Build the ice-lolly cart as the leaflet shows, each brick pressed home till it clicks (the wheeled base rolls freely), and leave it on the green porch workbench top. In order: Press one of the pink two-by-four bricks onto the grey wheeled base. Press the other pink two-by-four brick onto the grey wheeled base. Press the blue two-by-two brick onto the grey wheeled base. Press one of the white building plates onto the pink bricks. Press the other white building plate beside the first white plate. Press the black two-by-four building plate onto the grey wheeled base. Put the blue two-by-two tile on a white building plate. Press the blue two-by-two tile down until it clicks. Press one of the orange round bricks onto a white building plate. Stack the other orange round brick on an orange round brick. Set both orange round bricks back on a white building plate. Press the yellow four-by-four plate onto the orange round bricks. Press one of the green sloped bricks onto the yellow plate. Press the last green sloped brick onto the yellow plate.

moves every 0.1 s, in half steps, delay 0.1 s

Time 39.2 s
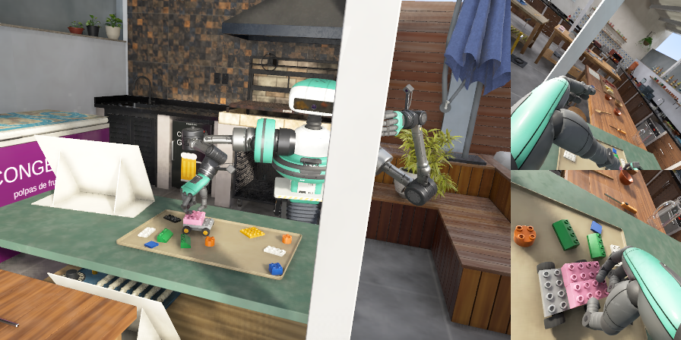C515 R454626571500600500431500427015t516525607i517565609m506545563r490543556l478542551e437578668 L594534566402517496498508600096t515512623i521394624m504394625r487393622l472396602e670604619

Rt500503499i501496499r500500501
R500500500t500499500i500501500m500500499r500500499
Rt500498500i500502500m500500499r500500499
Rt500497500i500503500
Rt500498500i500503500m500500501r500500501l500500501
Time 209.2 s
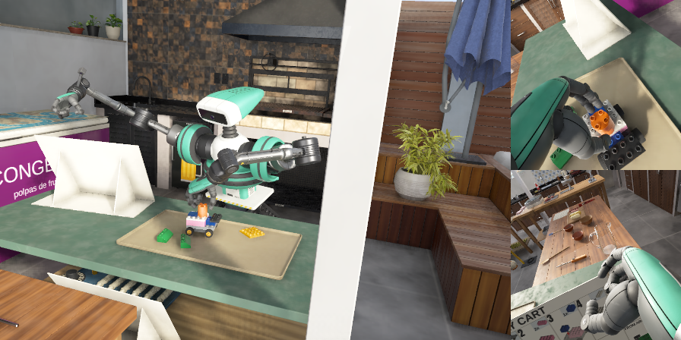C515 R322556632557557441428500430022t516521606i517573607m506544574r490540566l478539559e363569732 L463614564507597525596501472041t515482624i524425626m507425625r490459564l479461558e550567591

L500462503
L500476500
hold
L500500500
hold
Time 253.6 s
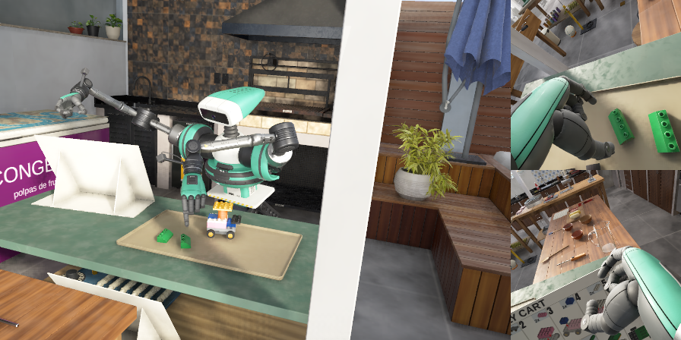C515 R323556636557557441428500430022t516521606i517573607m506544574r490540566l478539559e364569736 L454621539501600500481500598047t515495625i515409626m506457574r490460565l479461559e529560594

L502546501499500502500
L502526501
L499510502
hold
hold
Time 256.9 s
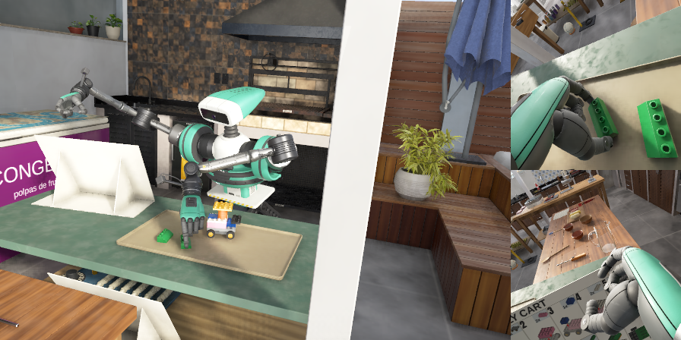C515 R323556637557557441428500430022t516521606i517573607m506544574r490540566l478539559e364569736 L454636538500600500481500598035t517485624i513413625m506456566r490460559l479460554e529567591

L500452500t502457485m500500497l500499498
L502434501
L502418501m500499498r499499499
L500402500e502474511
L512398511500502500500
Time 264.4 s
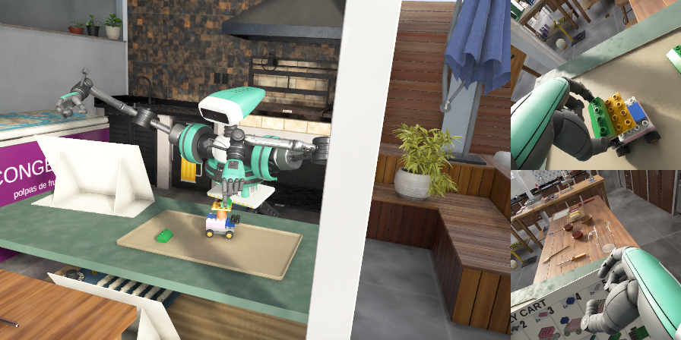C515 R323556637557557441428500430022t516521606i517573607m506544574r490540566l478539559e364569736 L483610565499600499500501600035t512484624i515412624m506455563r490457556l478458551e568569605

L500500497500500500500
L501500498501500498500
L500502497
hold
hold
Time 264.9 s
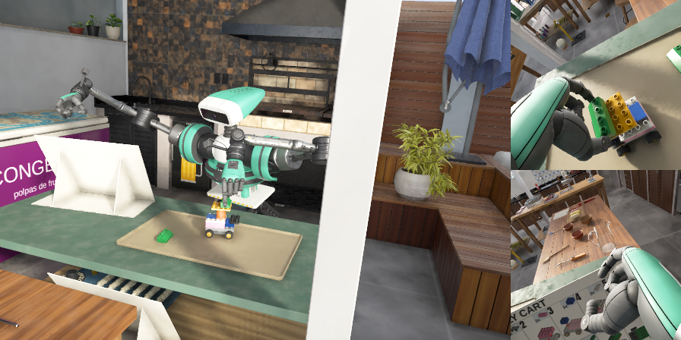C515 R323556637557557441428500430022t516521606i517573607m506544574r490540566l478539559e364569736 L483609565499600500500500600035t513483624i516412624m506455563r490457556l478458551e568569605

hold
Lt506457484i505552485
L503508500503500500500
L501514498
L501518498503500500500
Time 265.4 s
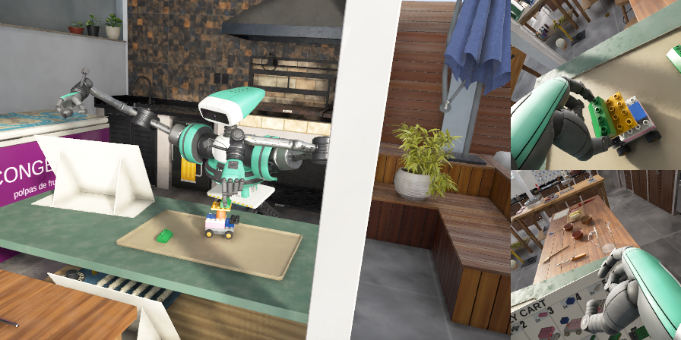C515 R323556637557557441428500430022t516521606i517573607m506544574r490540566l478539559e364569736 L483609565499600500500500600034t514483624i516412624m506455563r490457556l478458551e568569605

L501524498
L501526498
L501528498
hold
L502530497
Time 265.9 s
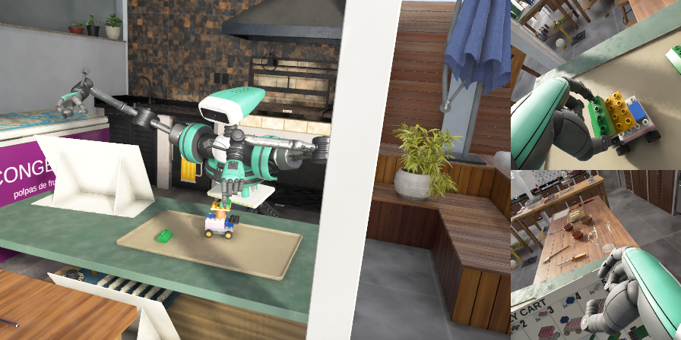C515 R323556637557557441428500430022t516521606i517573607m506544574r490540566l478539559e364569736 L483610565498600499500501600034t514482623i516410624m506455563r490457556l478458551e568569605

L504530498
hold
L502532497
hold
L502530497
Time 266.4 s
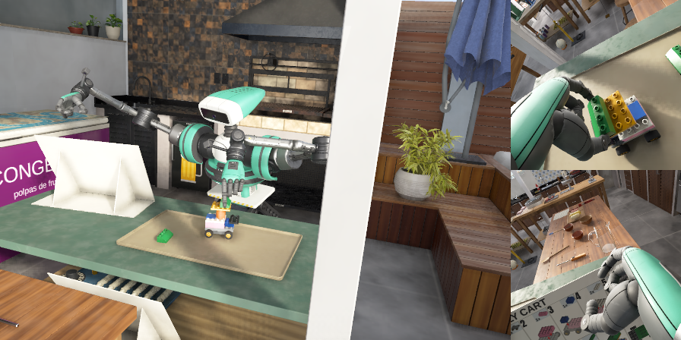C515 R323556638557557441428500430022t516521606i517573607m506544574r490540566l478539559e364569736 L483610565498600499500501600033t514481623i516410623m506455563r490457556l478458551e568569605

hold
hold
L501502496503500500500
L502502497
L502498497
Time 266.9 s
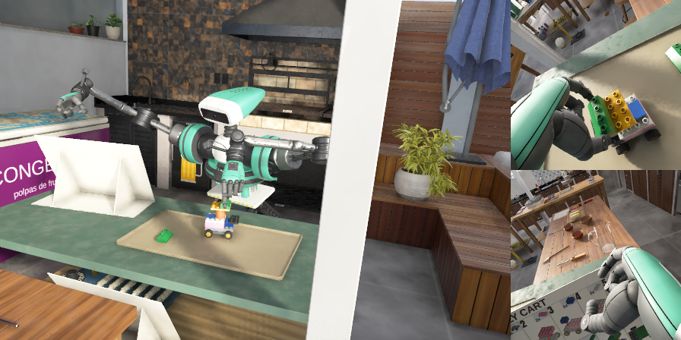C515 R323556637557557441428500430022t516521606i517573607m506544574r490540566l478539559e364569736 L483611565499600501500499600034t515481623i516410624m506455563r490457556l478458551e568569605

L503490500501500498500
L502490501
L499492502
hold
hold
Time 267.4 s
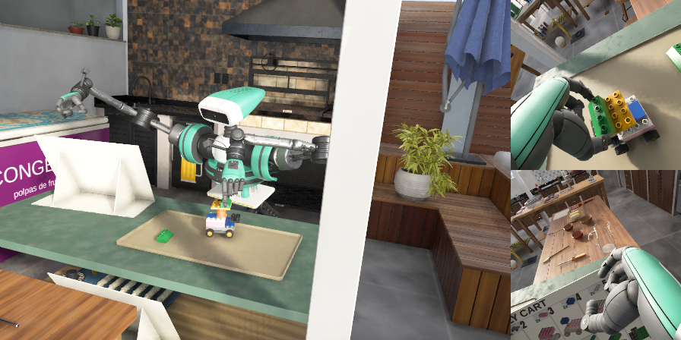C515 R323555637557557441428500430022t516521606i517573607m506544574r490540566l478539559e364569736 L483609565499600501500499600034t514481623i516410624m506455563r490457556l478458551e568568605

hold
L500504500
L500506500t504468491i503542493
L502506501t501489498i500515500
Lt500501500i500499500
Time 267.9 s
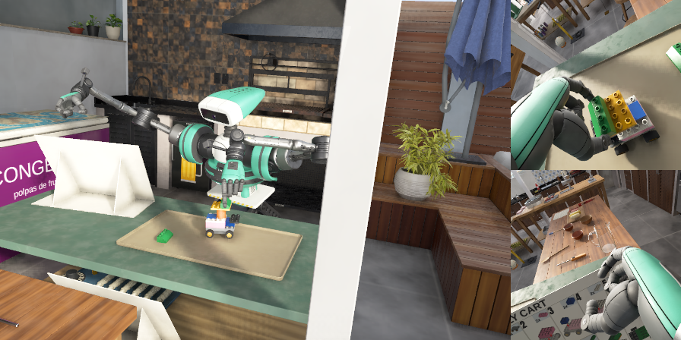C515 R323556637557557441428500430022t516521606i517573607m506544574r490540566l478539559e364569736 L483610565499600501500499600035t515483624i516411624m506455563r490457556l478458551e568568605

Li500497499
Lt500500499i500497500
Lt500501500i500498500
Lt500506500i500496500m500500502r500501501l500501501
Lt500516501i499494501m500501506r500501502
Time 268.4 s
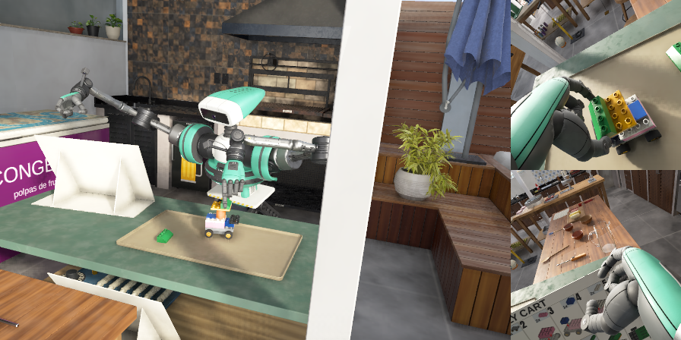C515 R323556637557557441428500430022t516521606i517573607m506544574r490540566l478539559e364569736 L483610565499600501500499600040t514486624i516406624m506455563r490457556l478458551e568568605

Lt500513500i499497501m500502507r500502506l500501504
Lt500508500i499502501m500501507r500501504l501502506
L498498499t501501500i500506501m500500506r500501507
L494480498500500503500i500506501l500500503
L485464494501502506500t501500500i500503500r500501504l500500502
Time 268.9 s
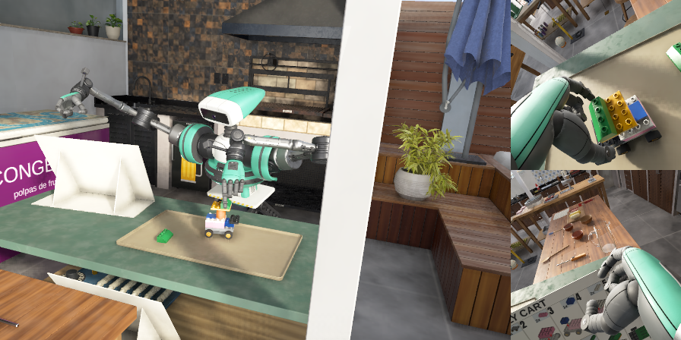C515 R323556637557557441428500430022t516521606i517573607m506544574r490540566l478539559e364569736 L483609565499600501500499600051t515498624i515407625m506457573r490459564l478460557e568568605

L460462484499504514500i500501500m500500501r500500502
L434474472499506522500m500500501
L410486460501508530500l501500501
L393496453501510536500e454498472
L384500449501510540500
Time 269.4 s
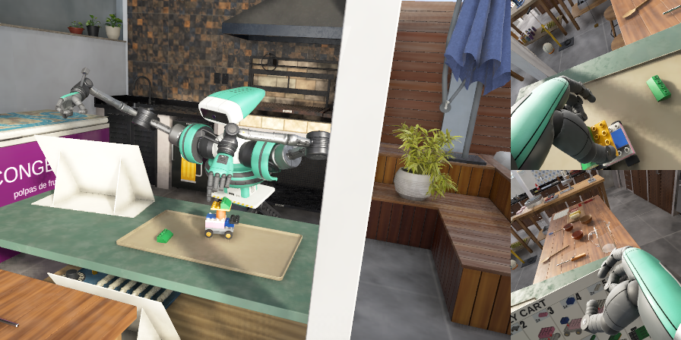C515 R323556637557557441428500430022t516521606i517573607m506544574r490540566l478539559e364569736 L465603557480598503506499600051t515498624i515408625m506457574r490459566l479460559e559564601

L384504449501510540500l500501501
L390510450501510540500
L403526457501510536500
L432552468501506526500
L461574482501502516500
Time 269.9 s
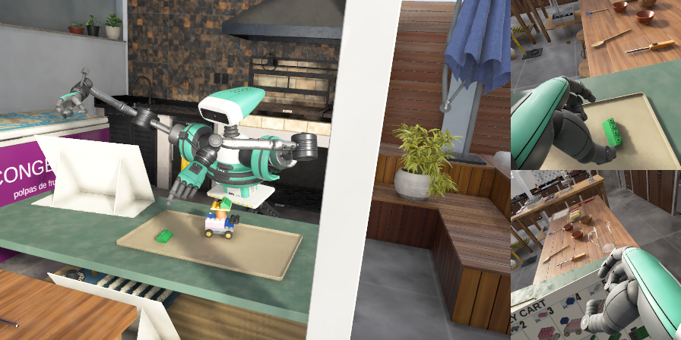C515 R323556637557557441428500430022t516521606i517573607m506544574r490540566l478539559e364569736 L438608546454588507514499599051t515498624i515408625m506457574r490459566l478461560e546566594

L486582492
L497576498499500504500e503532490
L502564501
L502552501
L500530500
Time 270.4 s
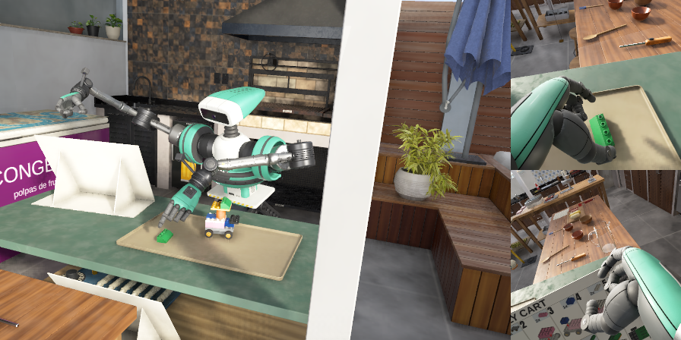C515 R323556637557557441428500430022t516521606i517573607m506544574r490540566l478539559e364569736 L437626545450587507514500599051t515498624i515408625m506457574r490459566l478461560e545572592

hold
hold
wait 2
L501514498
L501528498500502500500
L501538498
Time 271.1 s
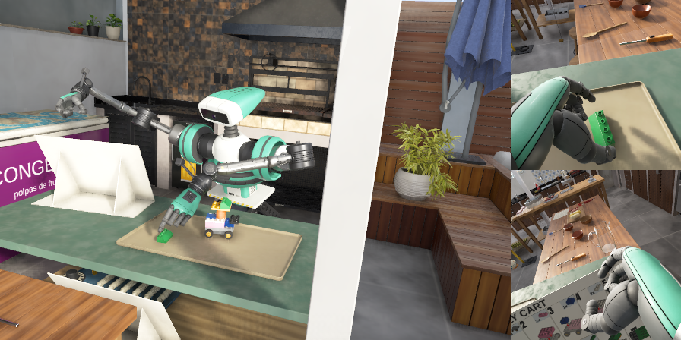C515 R323556637557557441428500430022t516521606i517573607m506544574r490540566l478539559e364569736 L436629545450587507515500599051t515498624i515408625m506457574r490459566l478461560e545573591

L500534500
L500528500e492500497
L500520500e494492498
L500510500e495490504
hold
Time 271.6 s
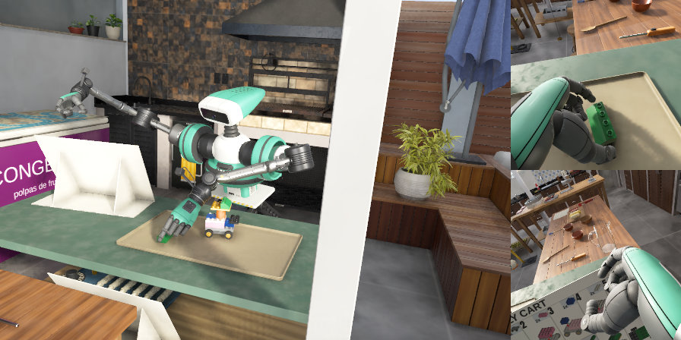C515 R323556637557557441428500430022t516521606i517573607m506544574r490540566l478539559e364569737 L436636545450587508515500599051t515498624i515408625m506457574r490459566l478461560e543573591

hold
Lt500495500i500504500
L502500501t500493500i500506500
Li500506500
Lt500494500i500506500
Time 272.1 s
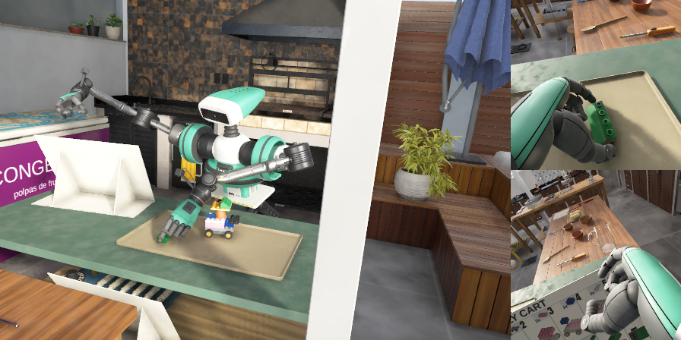C515 R323556637557557441428500430022t516521606i517573607m506544574r490540566l478539559e364569736 L437636545450587508515500599044t516494624i515412625m506457574r490459566l478461560e543573591

Lt500494500i500506500
Li500506500
Lt500492500i500508500m500500499l500500499
Lt500484499i501516499m500500497r500500497l501500497
Lt501477497i502522497
Lm500500497r500500497l501499497
Lt501476497i502523497m500500497r500500497l501499497
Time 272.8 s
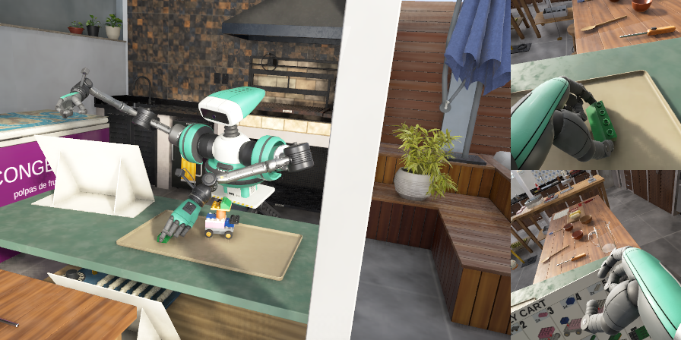C515 R323556637557557441428500430022t516521606i517573607m506544574r490540566l478539559e364569736 L437636545451587508515500599038t515490624i515417625m506456572r490460563l479461557e543573591

Lm500500497
Lm500500497r500500497l500500498
Lm500500497r500500497l500500498
L500490503500498500500
L501472506500494500500t502477497m500500497r500499497l500499498
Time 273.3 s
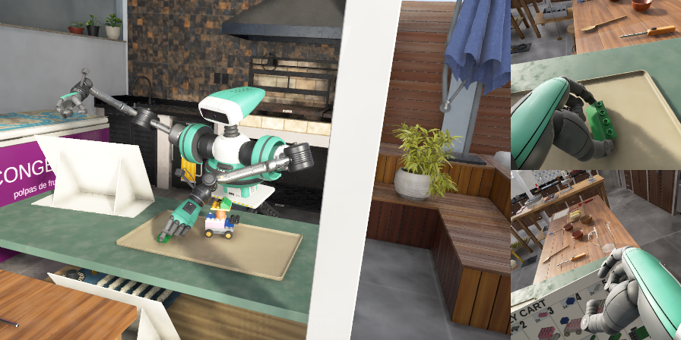C515 R323556637557557441428500430022t516521606i517573607m506544574r490540566l478539559e364569736 L437636545451587508515500599038t515489624i515417625m506456567r490460559l479460554e543573591

L503464517500480500500
L508472533500464500500
L509486546501452498500m500499498r499499499l500499499
L510496547500446500500
L509504546500444500500
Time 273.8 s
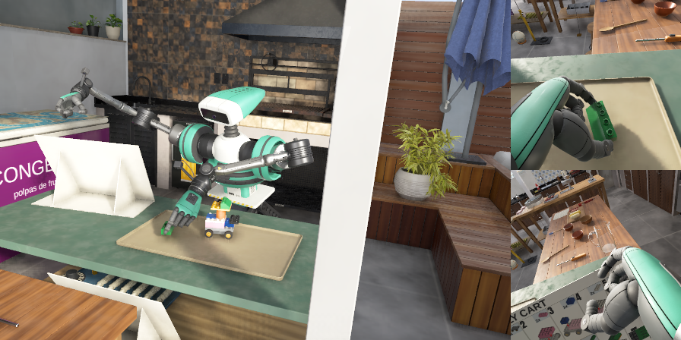C515 R323556637557557441428500430022t516521606i517573607m506544574r490540566l478539559e364569736 L438630552450586495489500599038t515489624i515417625m506456564r490458557l478459552e541568592

L509512546500444500500r500499499
L508516540500454497500
L506522529500468497500
L504520515501482498500
L501512506
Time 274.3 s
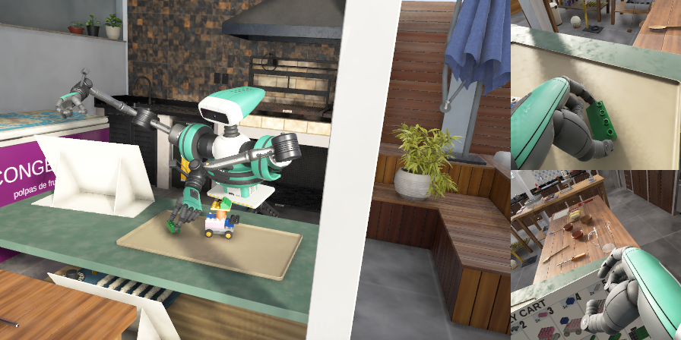C515 R323556637557557441428500430022t516521606i517573607m506544574r490540566l478539559e364569736 L440634560456586476453500588038t515489624i515417625m506455563r490457556l478459551e530566591

hold
hold
hold
L500502500
L500506500
L500510500
